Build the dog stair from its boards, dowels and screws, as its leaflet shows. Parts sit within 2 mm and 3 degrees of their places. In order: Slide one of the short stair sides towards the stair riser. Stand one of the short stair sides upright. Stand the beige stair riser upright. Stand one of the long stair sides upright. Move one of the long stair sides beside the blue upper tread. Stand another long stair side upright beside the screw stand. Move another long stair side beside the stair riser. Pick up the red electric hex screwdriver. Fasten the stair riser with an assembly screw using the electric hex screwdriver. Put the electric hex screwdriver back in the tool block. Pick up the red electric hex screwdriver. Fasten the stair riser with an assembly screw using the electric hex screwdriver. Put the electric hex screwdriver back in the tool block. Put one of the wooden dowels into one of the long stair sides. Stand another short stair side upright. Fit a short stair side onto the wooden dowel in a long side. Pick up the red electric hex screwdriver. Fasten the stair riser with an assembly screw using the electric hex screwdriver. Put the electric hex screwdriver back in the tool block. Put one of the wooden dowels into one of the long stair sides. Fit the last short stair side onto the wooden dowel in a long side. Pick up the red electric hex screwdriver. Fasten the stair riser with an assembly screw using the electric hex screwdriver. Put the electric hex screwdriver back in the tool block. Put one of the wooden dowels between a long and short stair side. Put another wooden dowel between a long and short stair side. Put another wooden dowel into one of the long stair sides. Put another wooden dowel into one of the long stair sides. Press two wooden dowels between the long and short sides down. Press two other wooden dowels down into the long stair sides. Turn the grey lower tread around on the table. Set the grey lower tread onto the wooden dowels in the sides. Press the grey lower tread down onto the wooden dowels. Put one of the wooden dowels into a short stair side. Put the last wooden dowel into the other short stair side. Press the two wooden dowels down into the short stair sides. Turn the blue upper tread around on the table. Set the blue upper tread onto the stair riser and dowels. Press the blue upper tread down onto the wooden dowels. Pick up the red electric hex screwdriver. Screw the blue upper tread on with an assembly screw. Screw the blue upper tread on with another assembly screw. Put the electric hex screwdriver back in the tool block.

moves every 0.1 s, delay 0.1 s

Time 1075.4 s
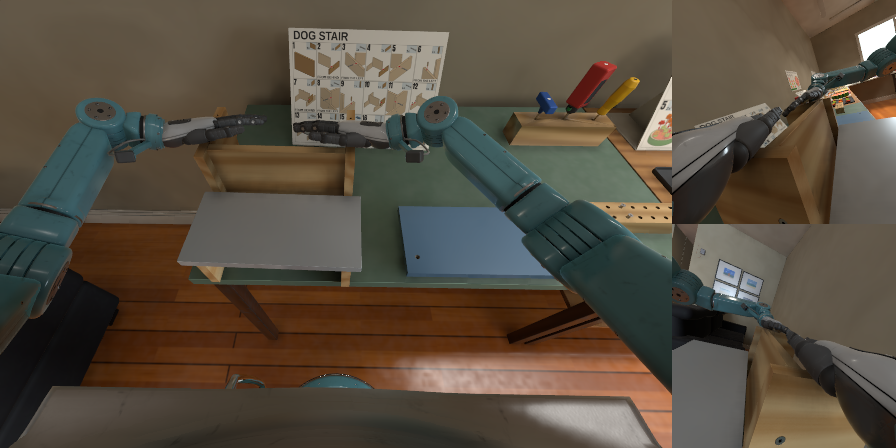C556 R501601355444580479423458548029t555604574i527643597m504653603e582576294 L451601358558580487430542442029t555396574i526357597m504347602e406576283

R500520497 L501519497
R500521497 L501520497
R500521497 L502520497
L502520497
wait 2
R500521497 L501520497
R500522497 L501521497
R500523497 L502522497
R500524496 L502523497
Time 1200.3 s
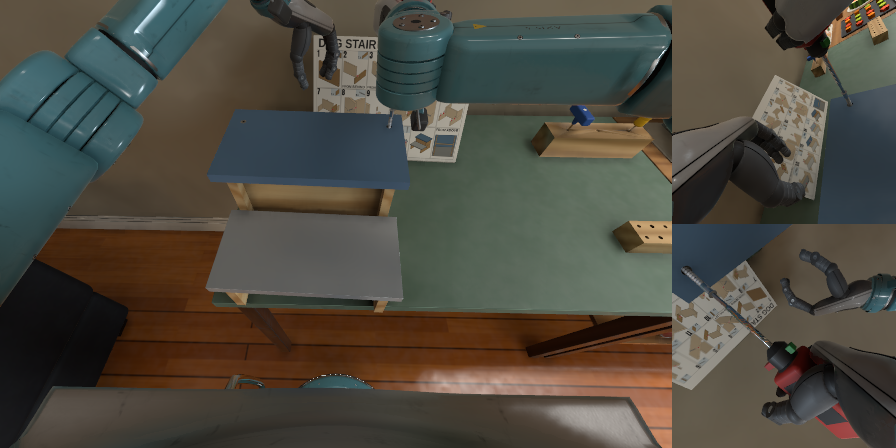C556 R539540373571505570430502571000t518523626i520541605m505534594e591528302 L495568381500600500428500431040t515481624i521426625m504425625e440541308

R499506500
R500507500
R500507499
R500509500
hold
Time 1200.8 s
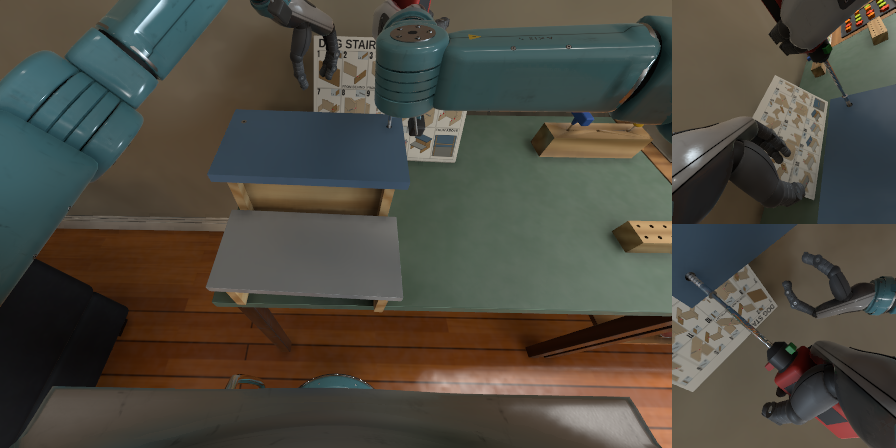C556 R539541373571505570430501571000t517523626i520541605m505534594e590529303 L495568381500600500428500431040t515481624i521426625m504425625e440541308

hold
R501507500500501499500
R500506500
hold
hold
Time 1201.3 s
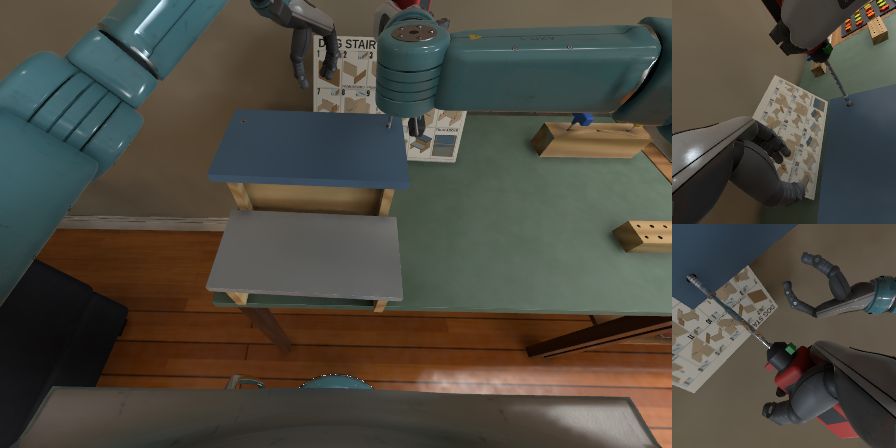C556 R539542373571506570430501571000t517523626i520541605m505534593e591529303 L495568381500600500428500431040t515481624i521426625m504425625e440541308

R500505500
R500505500
hold
R500505500
hold
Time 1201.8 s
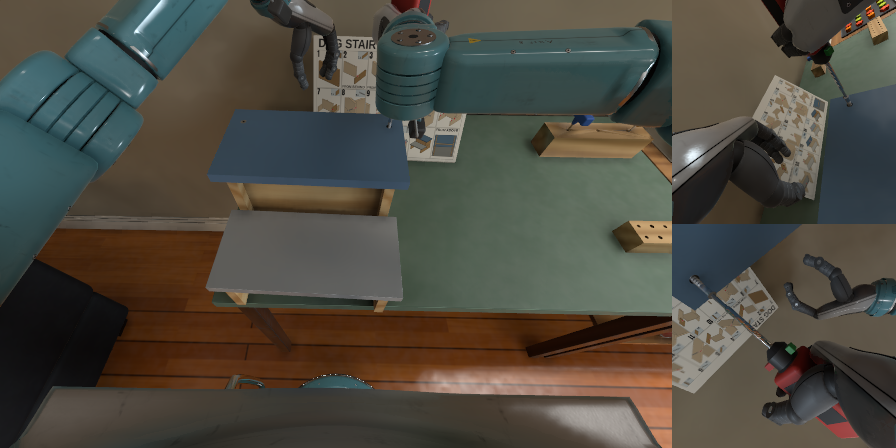C556 R539542373571505570430502571000t517523626i520541605m505534594e591529303 L495568381500600500428500431040t515481624i521426625m504425625e440541308

hold
R499504500
hold
hold
R500503500
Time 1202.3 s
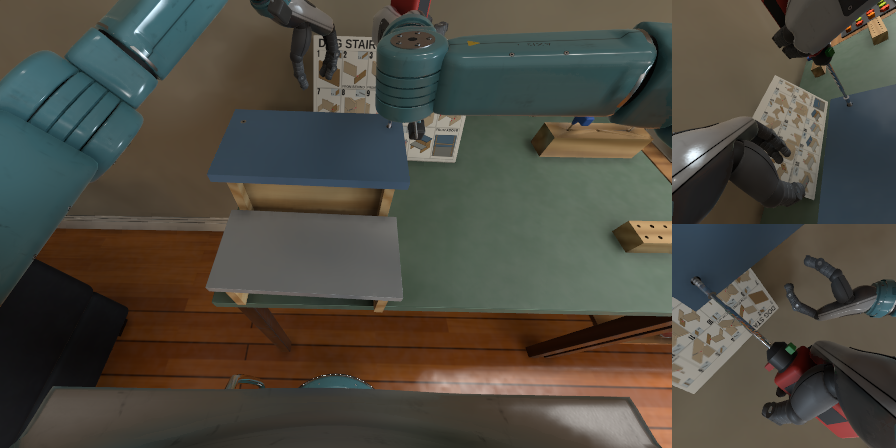C556 R539543373571505570429502571000t517523626i520541605m505534594e591530303 L495568381500600500428500431040t515481624i521426625m504425625e440541308

hold
hold
hold
hold
hold
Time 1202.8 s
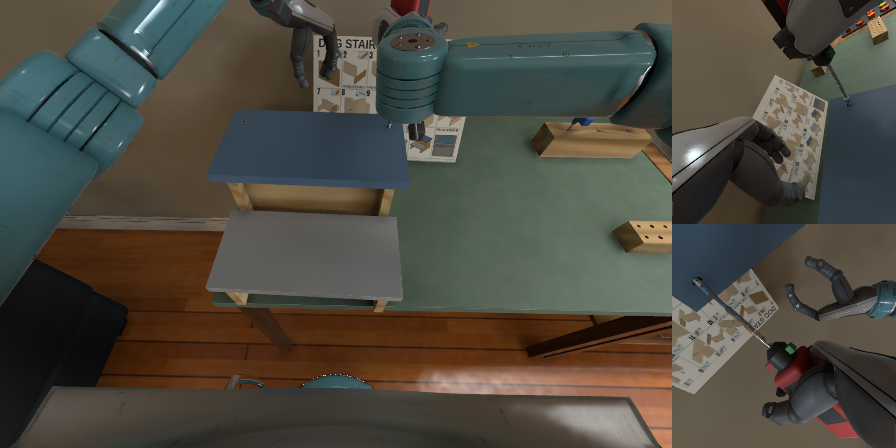C556 R539543373571505571429502571000t518523626i520541605m505534594e591530303 L495568381500600500428500431040t515481624i521426625m504425625e440541308

hold
hold
hold
hold
hold
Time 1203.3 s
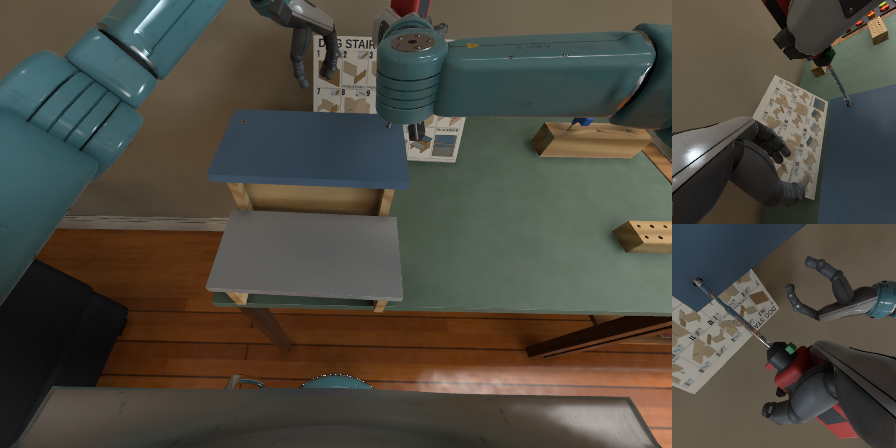C556 R539543373571505571429502571000t518523626i520541605m505534594e591530303 L495568381500600500428500431040t515481624i521426625m504425625e440541308

hold
hold
hold
hold
hold
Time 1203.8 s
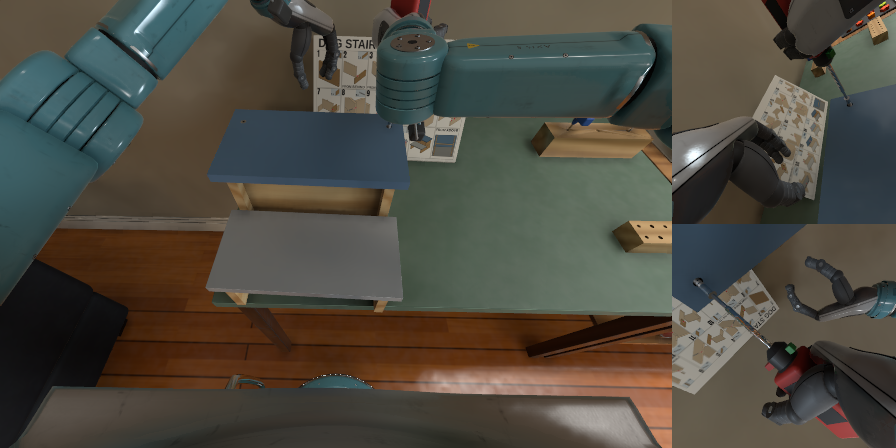C556 R539543373571505571429502571000t518523626i520541605m505534594e591530303 L495568381500600500428500431040t515481624i521426625m504425625e440541308

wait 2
R500502500
R500504500
R500507500
R500510501
R500513501
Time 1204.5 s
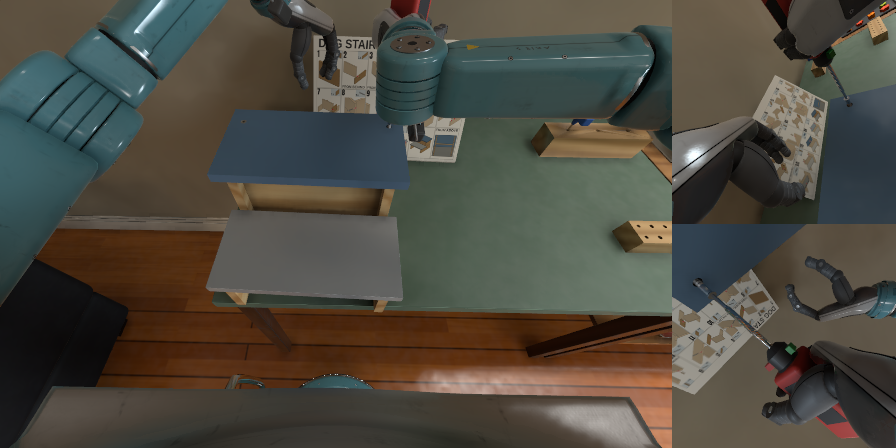C556 R539543373571505571429501571000t517523626i520541605m505534594e591530303 L495568381500600500428500431040t515481624i521426625m504425625e440541308

R500514501
R500515501
R500516501
hold
hold
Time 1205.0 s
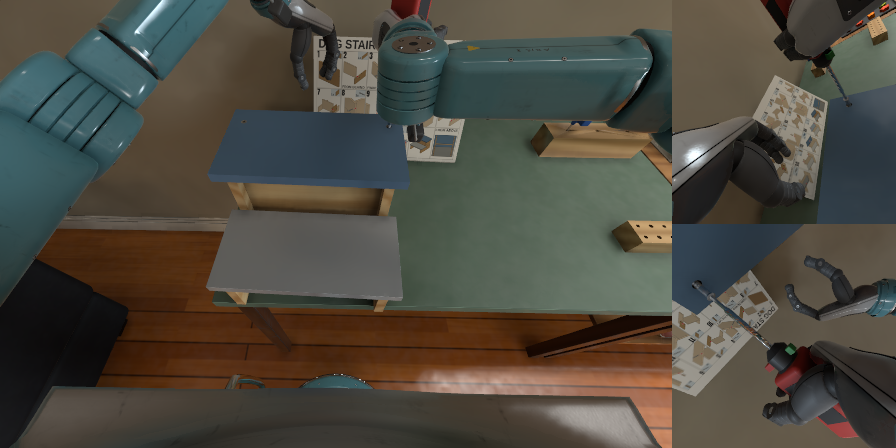C556 R540544373571506571429500571000t516523626i520541605m505534593e591531303 L495568381500600500428500431040t515481624i521426625m504425625e440541309

R499515501
R499515500
R499515500
R499515500
R499515501
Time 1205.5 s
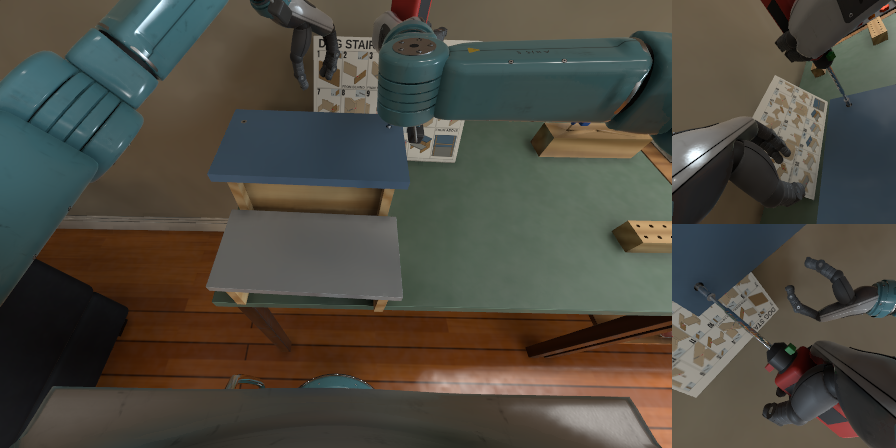C556 R540545373570507571429500570000t516523626i520541605m505534593e591531303 L495568381500600500428500431040t515481624i521426625m504425625e440541308

R499515501
R499515500
hold
R500515500
hold
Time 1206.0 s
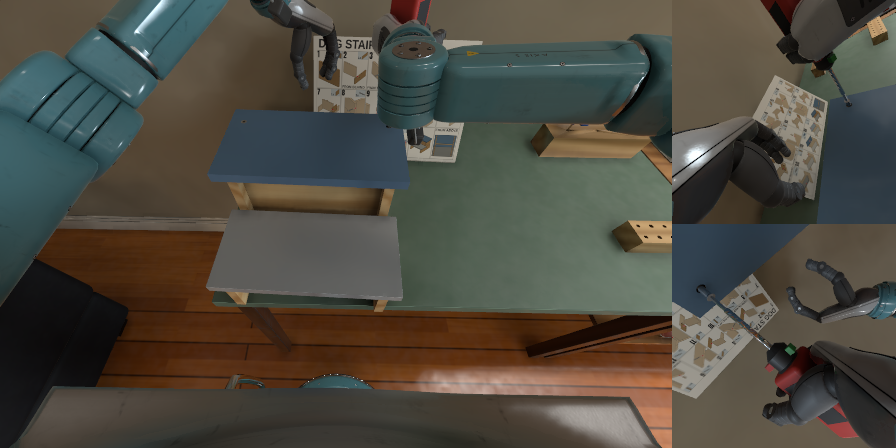C556 R539545373570507571429500570000t516522626i520541605m505534594e591532303 L495568381500600500428500431040t515481624i521426625m504425625e440541308

R499515501
R499515501
hold
R500515500
R500515500
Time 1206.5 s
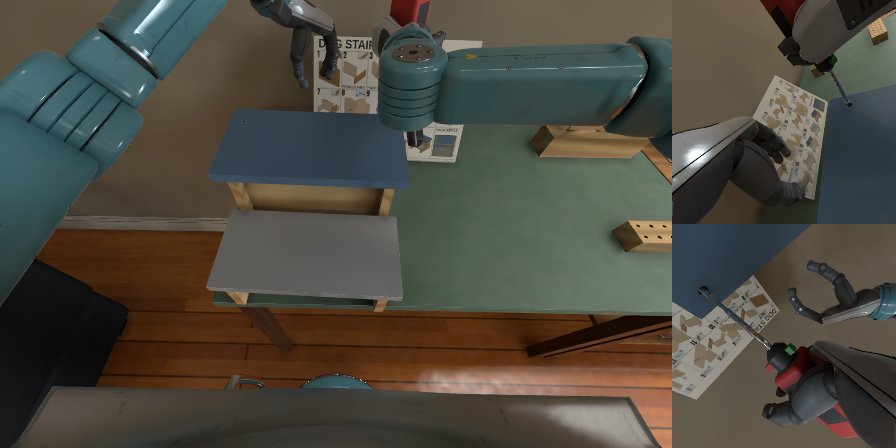C556 R539546373570507571428500570000t516522626i520541605m505534594e592532303 L495567381500600500428500431040t515481624i521426625m504425625e440541308

R499515500
R499515501
R499516501
hold
R500516500
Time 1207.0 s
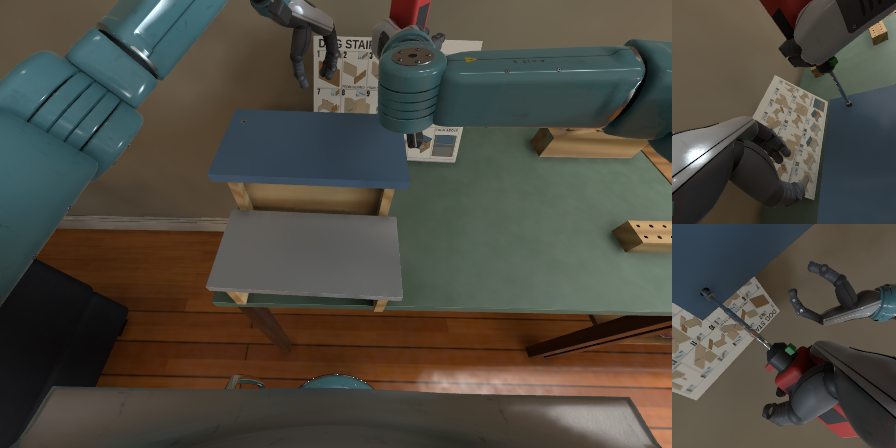C556 R539547374570506572428500570000t516522626i520541605m505534594e592532303 L495567381500600500428500431040t515481624i521426625m504425625e440541308

hold
hold
R500516500
hold
R500516501
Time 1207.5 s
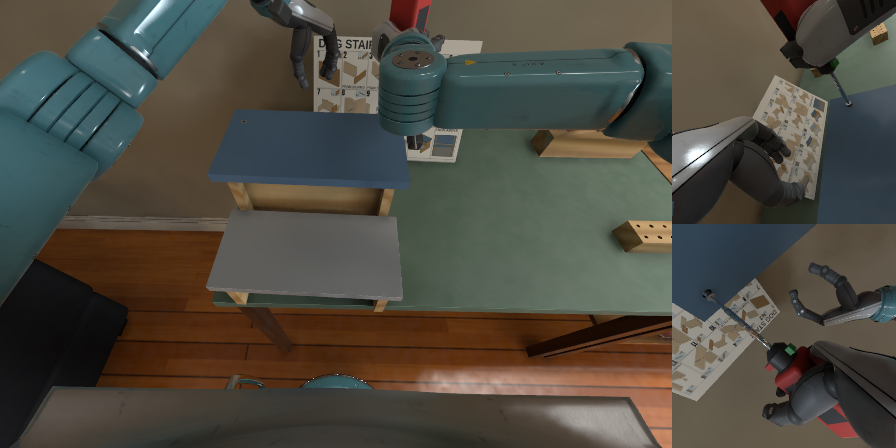C556 R539547373569506572428500569000t516522626i520541605m505534594e592533303 L495567381500600500428500431040t515481624i521426625m504425625e440541308

R500516501
hold
R500516500
hold
R500516500
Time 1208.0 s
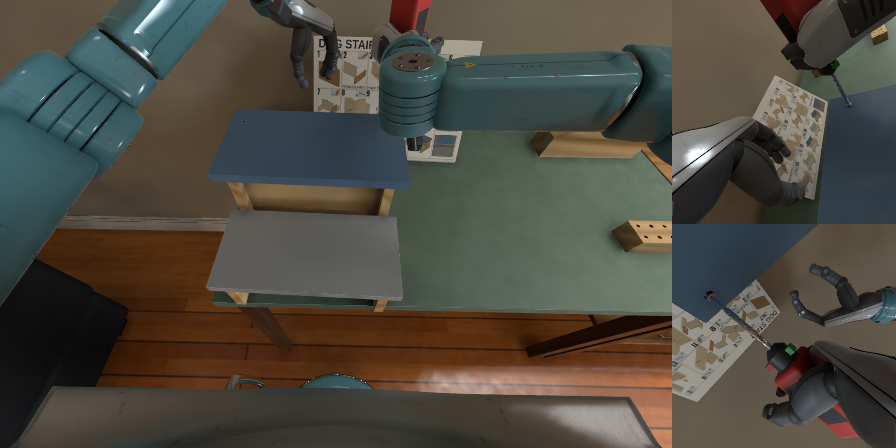C556 R539548373569507572428500569001t516522626i520541605m505534594e592533303 L495567381500600500428500431040t515481624i521426625m504425625e440541308

hold
R499516501
hold
R500516500
R500516500
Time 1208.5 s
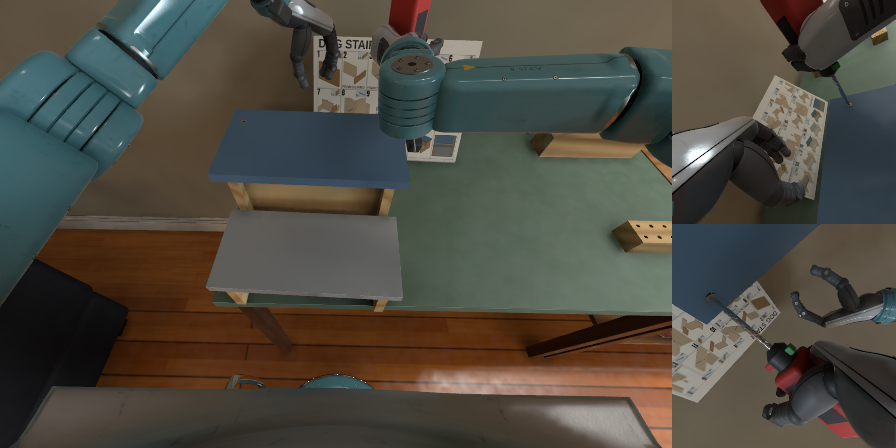C556 R539549374569507572428500569001t516522626i520541605m505534594e592534303 L495567381500600500428500431040t515481624i521426625m504425625e440541309

hold
hold
hold
R500513501500504497500
R500511501
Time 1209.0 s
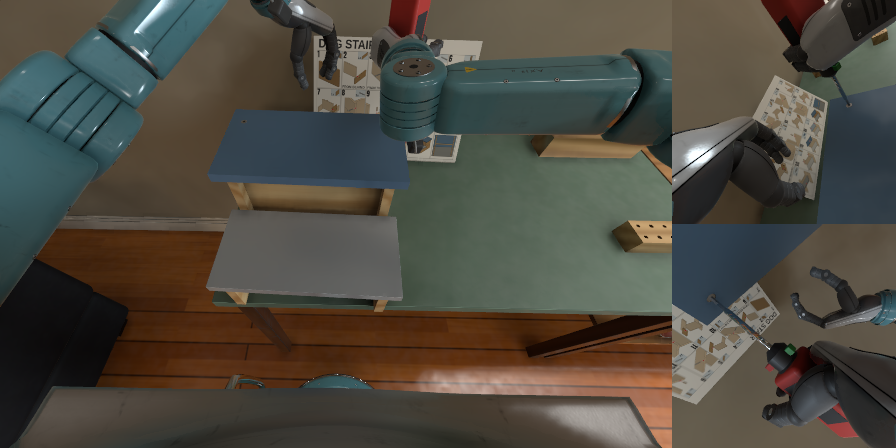C556 R539549373568506573427500568002t516521626i520541605m505535594e592534303 L495567381500600500428500431040t515481624i521426625m504425625e440541308

R500509501500503497500
R500507501500503498500
R500505501500502498500
R500503501
hold
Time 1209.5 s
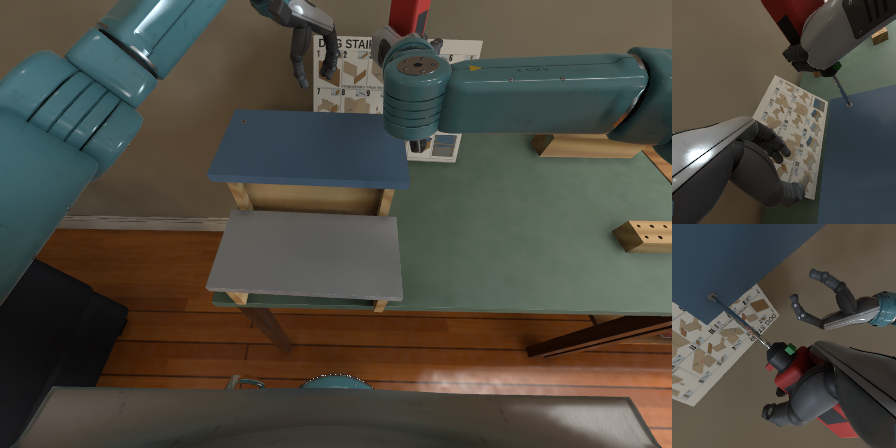C556 R539549373566506575425501566001t517521626i520541605m505534594e593533302 L495567381500600500428500431040t515481624i521426625m504425625e440541308

hold
R500498500
R500491500
R500482500
R500472500e496483500
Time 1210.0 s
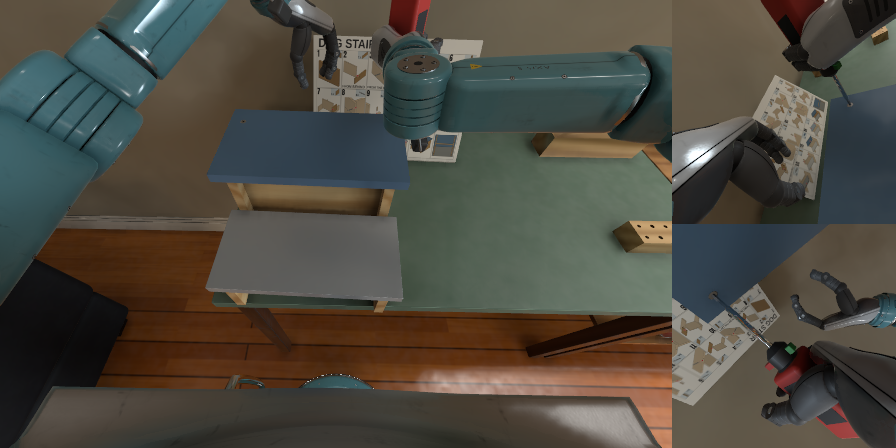C556 R539548373567505574425503566001t518522626i520541605m505534594e593533302 L495568381500600500428500431040t515481624i521426625m504425625e440541308

R500465499
R499473499499501501500
R500478501
R500482501
R500488500
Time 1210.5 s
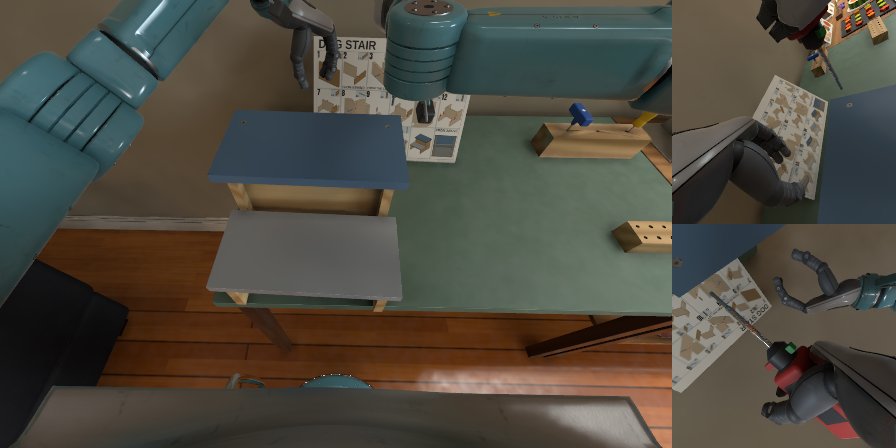C556 R539535373568505573427502568000t518523626i520541605m505534593e592526301 L495568381500600500428500431040t515481624i521426625m504425625e440541308

R500495499
hold
hold
hold
B501497500
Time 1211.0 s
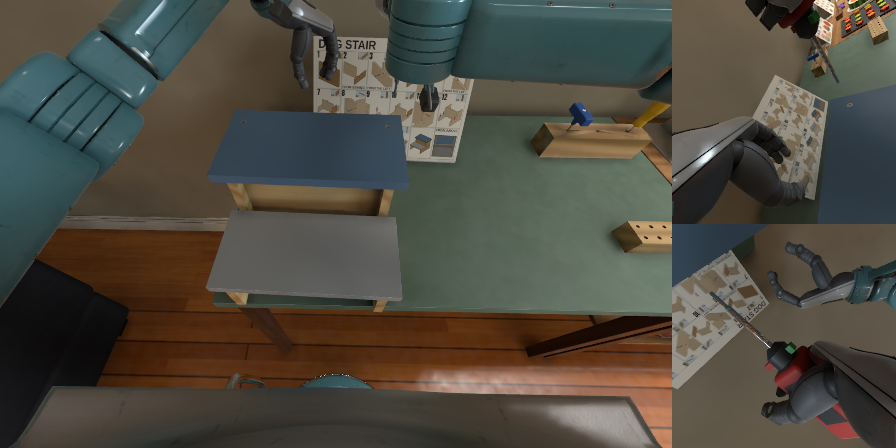C556 R539532374568505573427502568000t518523626i520541605m505534593e592525301 L495568381500600500428500431040t515481624i521426625m504425625e440541308

B505490500
B510480500
B515469499
B519460499
B523453500
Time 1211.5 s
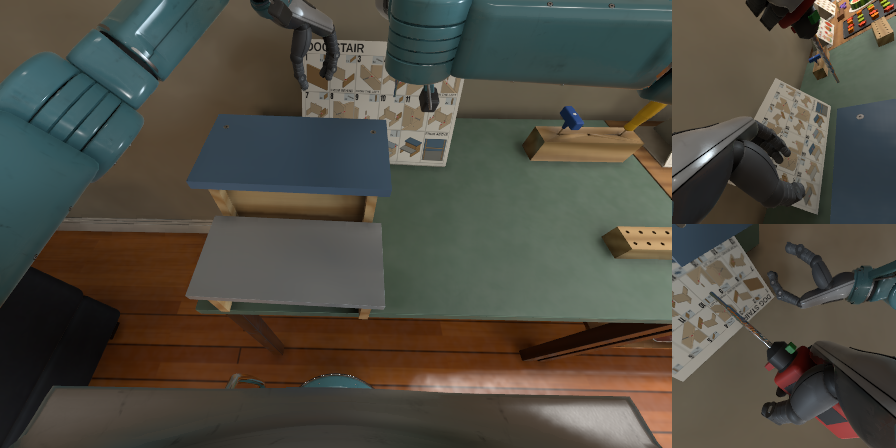C556 R539532373568505573427502568000t518523626i520541605m505534593e590525300 L495568381500600500428500431040t515481624i521426625m504425625e438541307

B526447500
B528444499
B529442499
B529442500
B527444500
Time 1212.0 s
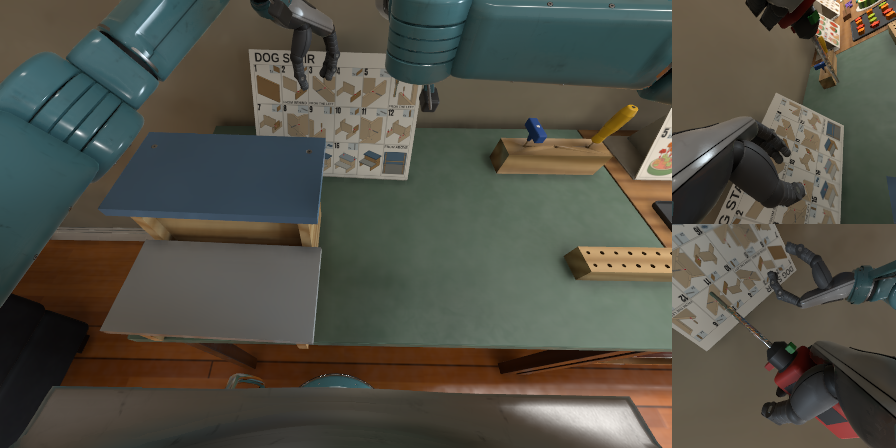C556 R539533374568505573427502568000t518523626i520541605m505534593e589525300 L495568381500600500428500431040t515481624i521426625m504425625e436541306

B525448499
B522455499
B519462500
B514471500
B509481500
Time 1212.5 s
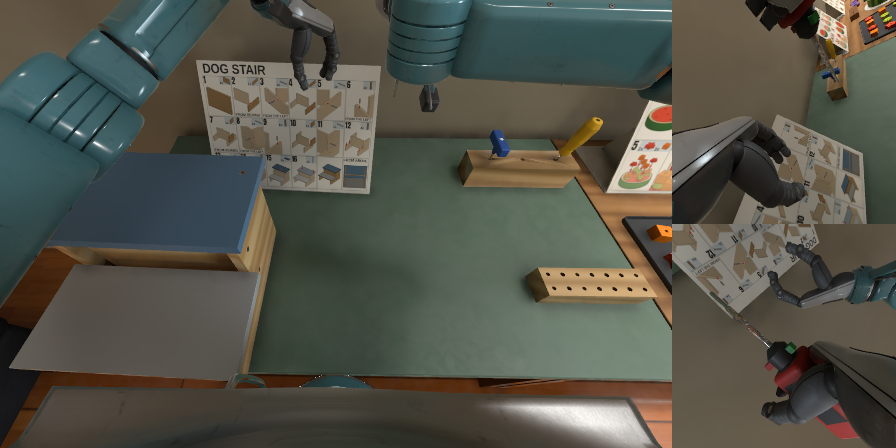C556 R539533374568505573427502568000t518523626i520541605m505534593e592525301 L495568381499600500428500431040t515481624i521426625m504425625e439541308

B504492500
hold
hold
hold
hold
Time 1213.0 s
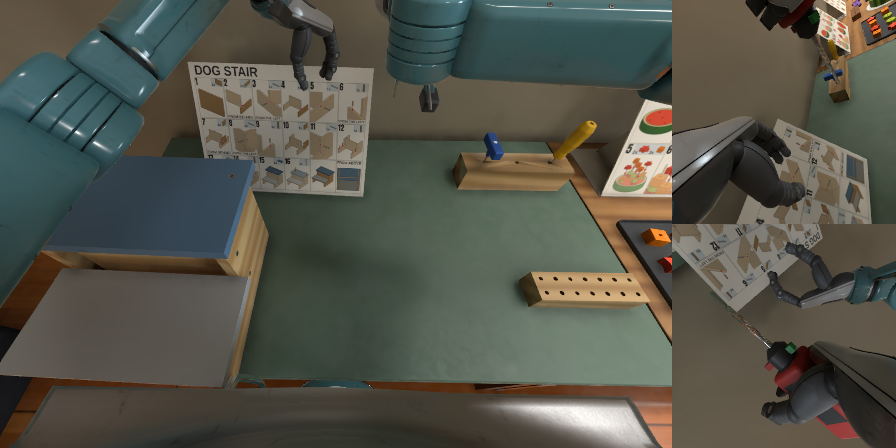C556 R539532373568505573427502568000t518523626i520541605m505534593e593525302 L495568381500600500428500431040t515481624i521426625m504425625e440541308

hold
hold
R512502502500501500500 L494500495500497500500
R526506504500503500500 L489499490500495500500
R538509506499504501500 L485500488500493500500
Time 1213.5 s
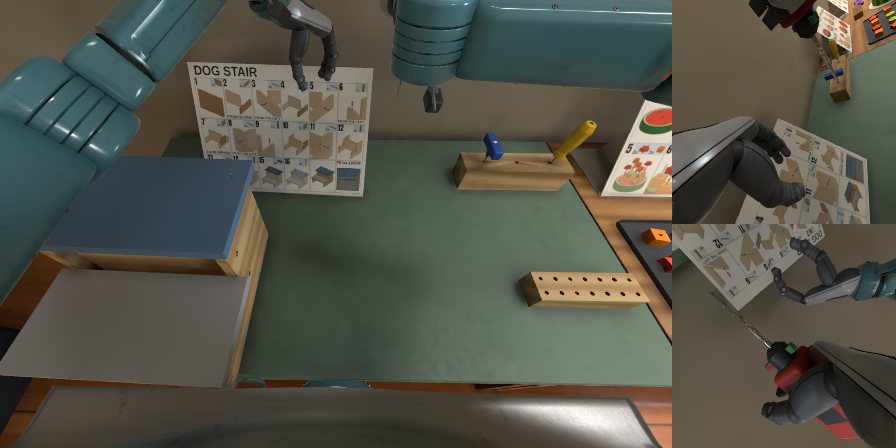C556 R542533374569504572428502569000t518523626i520541605m505534593e594525301 L493568380500600500429500429040t515481624i521426625m504425625e439541308

R543510508499505501500 L484499487500493500500
R548511509500505500500e528505485 L482500486500492500500
R550512509500505500500e527506484 L480499484500491500500
R550511508500505501500e526506483 L479499483499490500500
R550511508500506501500e525506482 L479498482499490500500
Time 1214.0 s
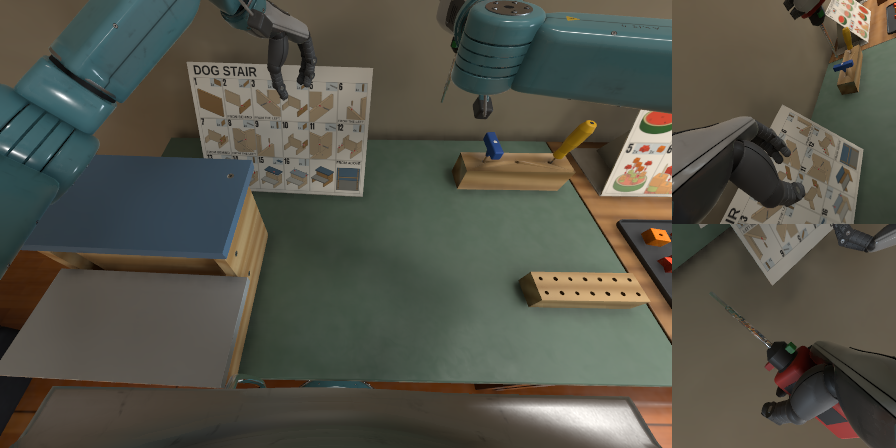C556 R569539379575505565434502576000t518523626i520540605m505534593e610529292 L483568371499600501442500419040t515481624i521426625m504425625e422547304

R551511508500506500500e520506484 L479499483499490500500
R551512509499505500500e520506483 L478500482500490500500
R550512509499505501500e518506484 L478499482500489500500
R550512509500505501500e515506486 L478499482499489500500
R550511509500505500500e513506487 L478499483499490500500
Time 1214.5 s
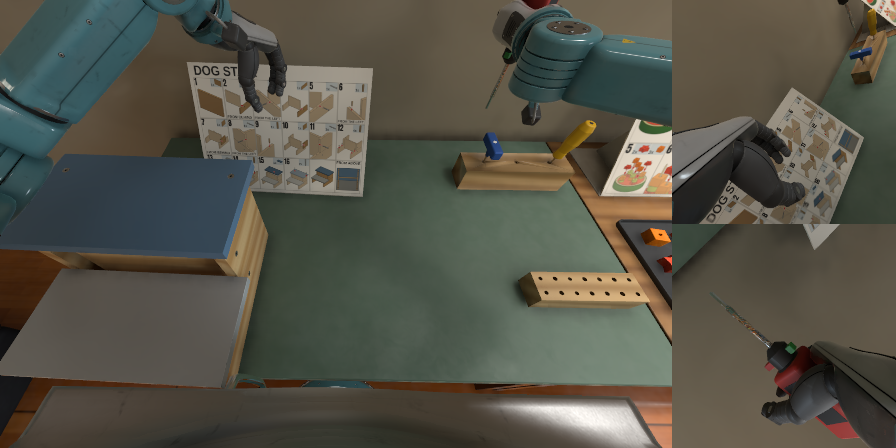C556 R593545383581505558442502581000t518523626i520540605m505534593e618532286 L473567363500600501457501410040t515481624i521426625m504425625e412549299

R551511508500505500500e511505488 L478499483500490500500
R550511508500506501500e508505491 L478499482500490500500
R550512508500505501500e507505492 L478499482499490500500
R549514509499505500500e505506494 L478500483499490500500
R548517508499505500500e503507496 L479499483499490500500
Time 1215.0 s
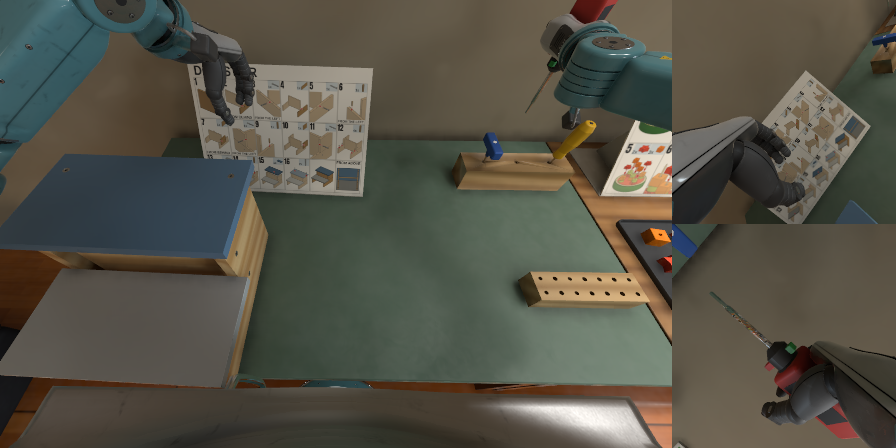C556 R619552387586505550450501586000t518523626i520540605m505534593e623535280 L462567354500600501474501403040t515481624i521426625m504425625e402550293

R538527506500504501500e500511500 L480499484500491500500
R526538504500502501500e498516501 L482499486500491500500
R512546503e495519504 L483500487499492500500
R504547501e493520506 L484500487499493500500
R500542499e493519505 L486500489500494500500
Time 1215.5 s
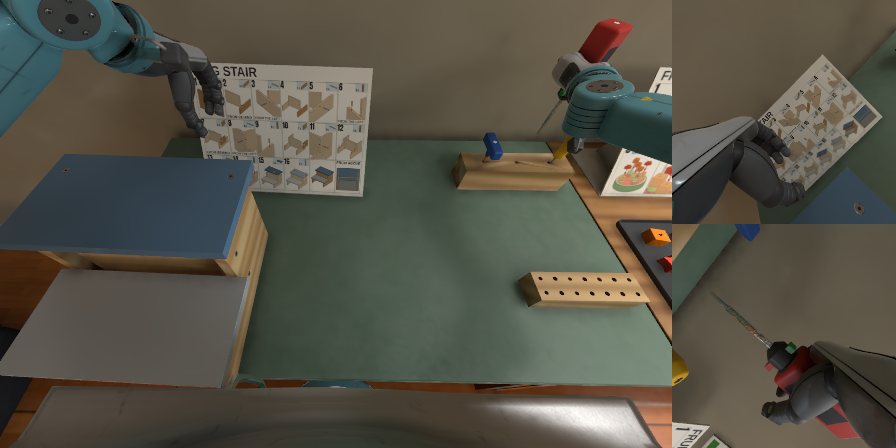C556 R634570390589505546454502589000t518523626i520540605m505534593e623542280 L452566346500600500490500401040t515481624i521426625m504425625e394550287

R499535499e492517506 L489499491500495500500
R500527500500501500500e492513505 L491499492500495500500
R499521500e493510505 L491500493499496501500
R499511500 L494500495
L498499498500499500500
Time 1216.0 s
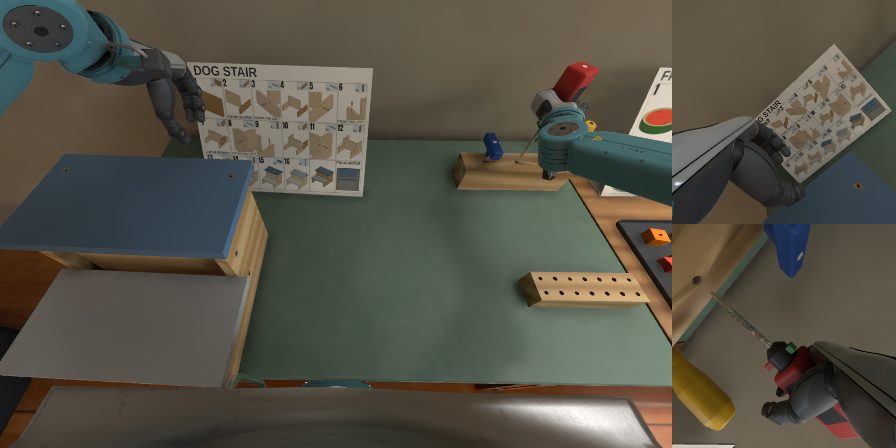C556 R634586390589504545455502589000t518523626i520540605m505534593e619550283 L447567342500600500498500400040t515481624i521426625m504425625e390550282

hold
L500500500
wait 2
R500500499
L499500500
hold
R499499500
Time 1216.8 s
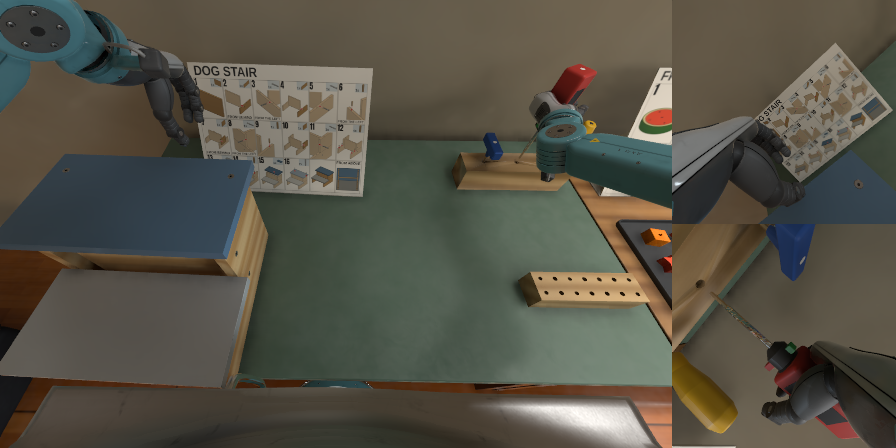C556 R634586390589504545455502589000t518523626i520540605m505534593e619551283 L446566342500600500499500400040t515481624i521426625m504425625e390550282

hold
hold
R500501500500499501500
R500504500
R501505500
R500504500
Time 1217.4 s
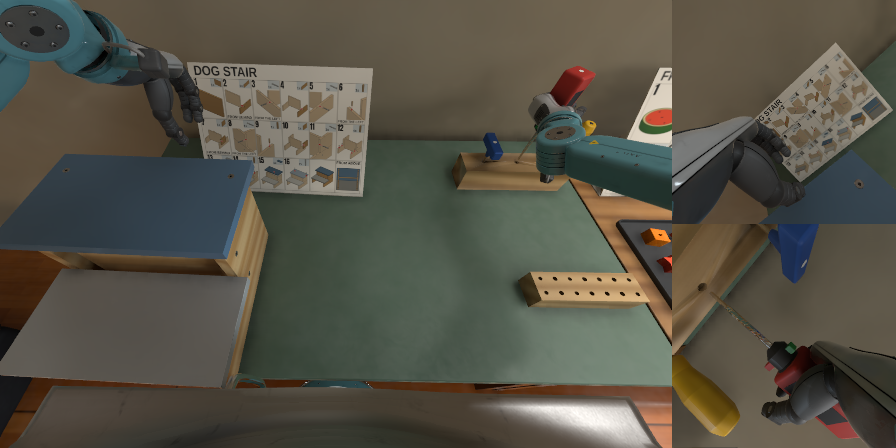C556 R634588390589505546454502589000t518523626i520540605m505534593e618552283 L446566342500600500499500400040t515481624i521426625m504425625e390550282

R500502500
hold
hold
hold
R500500499
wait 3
R500500500
R500503500
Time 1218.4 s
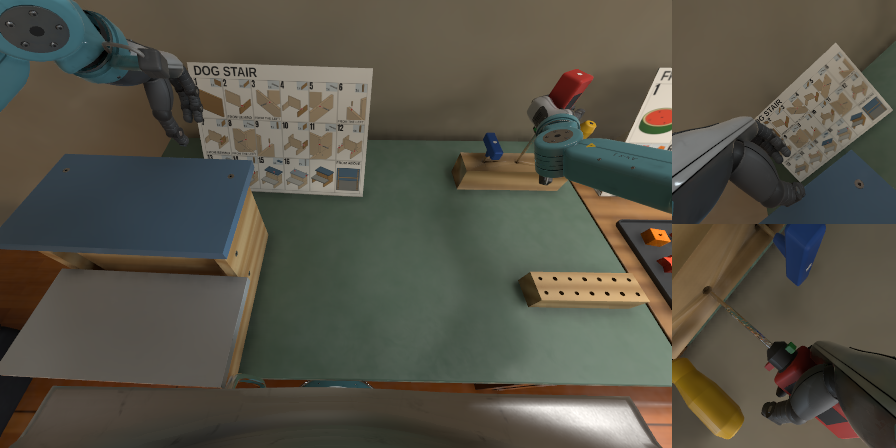C556 R634588390589505546454502589000t518523626i520540605m505534593e618552283 L446566342500600500499500400040t515481624i521426625m504425625e390550282

R500505500
R500506500
R500505500
R499505500
R499505500
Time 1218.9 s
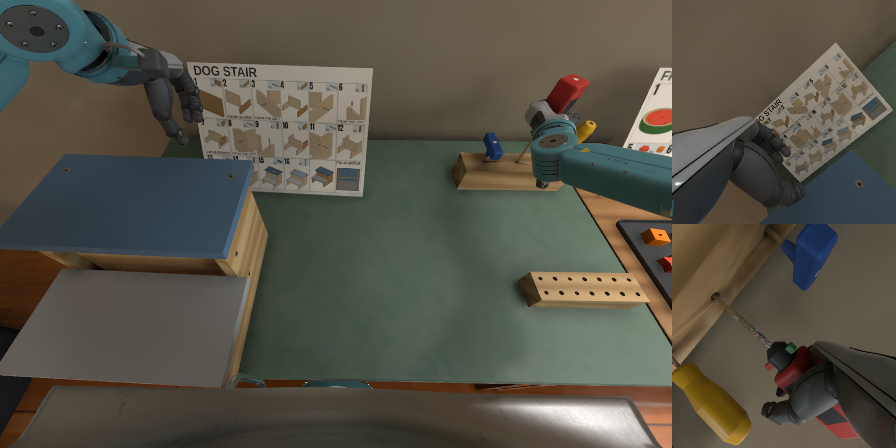C556 R634591390589505546454502589000t518523626i520540605m505534593e617554283 L446566342500600500499500400040t515481624i521426625m504425625e390550282

R500505500
R501505499
R500505499
R500506500
R500505500
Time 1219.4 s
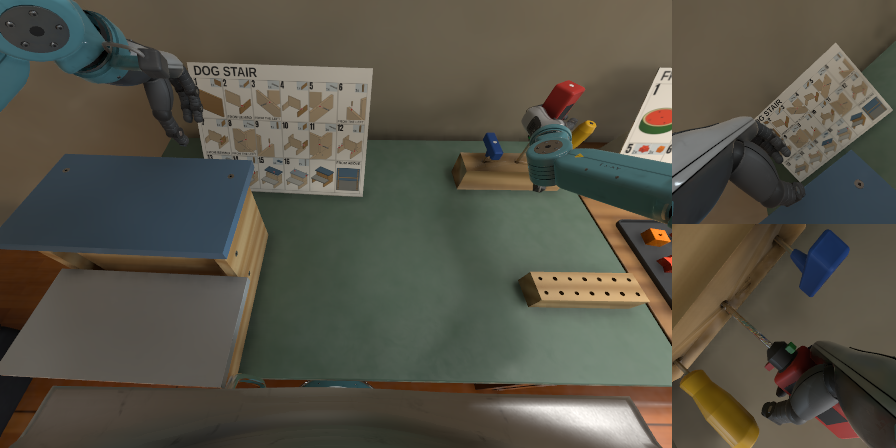C556 R634594390589505546454502589000t518523626i520540605m505534593e616555284 L446566342500600500499500400040t515481624i521426625m504425625e390550282

R499505500
R499505500
R500504500
hold
hold
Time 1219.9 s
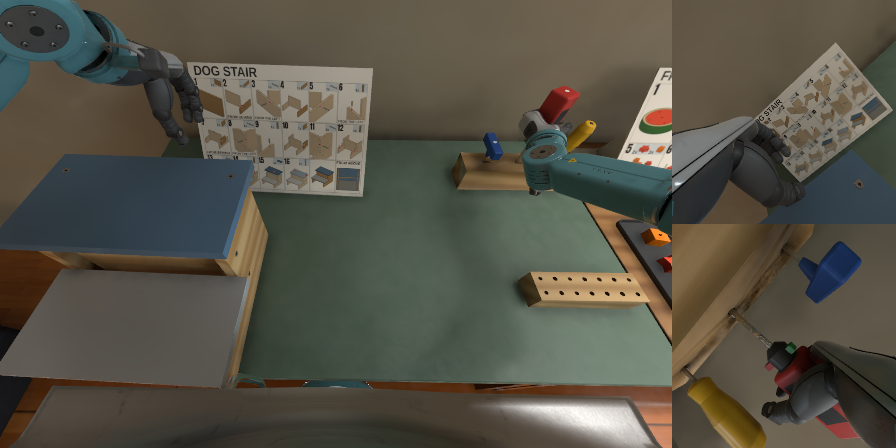C556 R634597390589505546454502589000t518523626i520540605m505534593e615557284 L446566342500600500499500400040t515481624i521426625m504425625e390550282

hold
R500505500
R500511500
R499515500
R499515500
R500513499
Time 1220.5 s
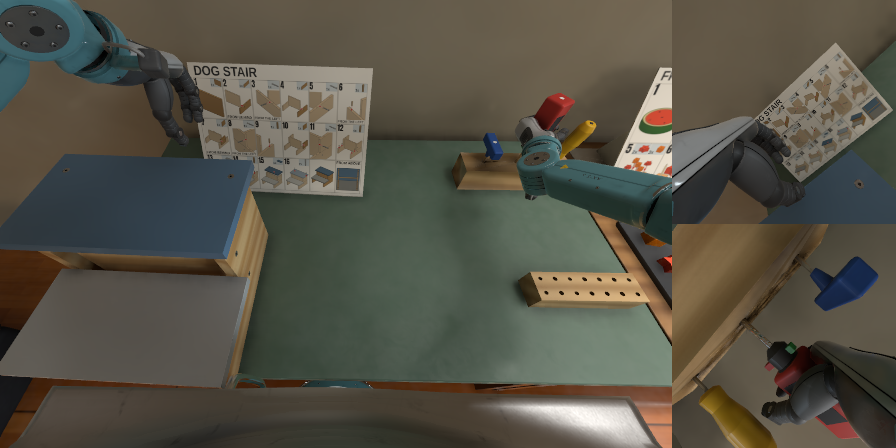C556 R634602390589505546454502589000t518523626i520540605m505534593e613559285 L446566342500600500499500400040t515481624i521426625m504425625e390550282

R500510499
hold
R500501500
hold
hold
hold
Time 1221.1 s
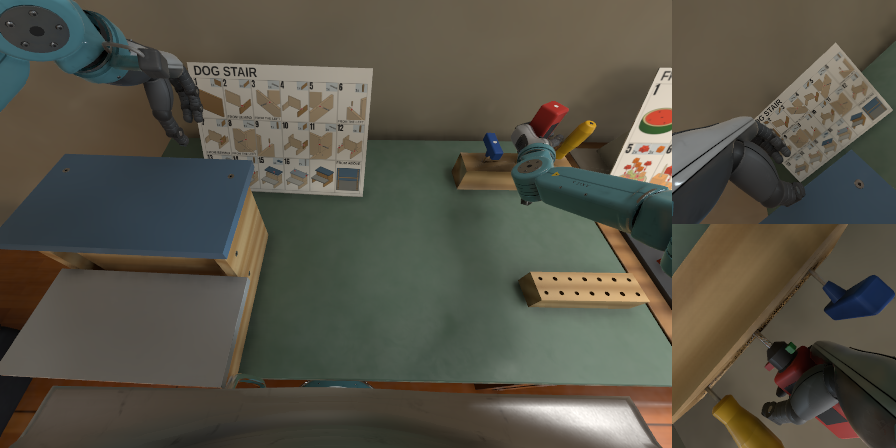C556 R634605390589505546454502589000t518523626i520540605m505534593e611562285 L446566342500600500499500400040t515481624i521426625m504425625e390550282

R500500500t501503500i499495497m500496492
Rt500499500i500499500m500499500
Ri500501500m500501500
Rt499499500
Rt500499500i500500499m500501499
Rt500499500i500501501m500503501
Rt498494499i501518512m500524520
